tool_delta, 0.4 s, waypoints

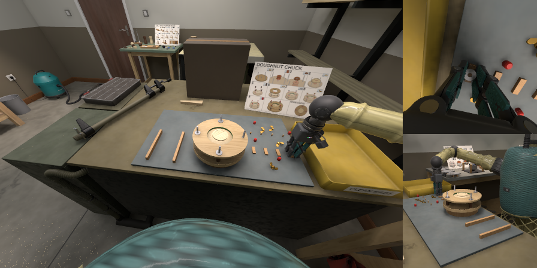R 418 481 393, -1 100 1, -99 -1 14, 21. Camera 517, 0 69 73, 100 0 0

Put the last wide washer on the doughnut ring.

R500520438500500500496
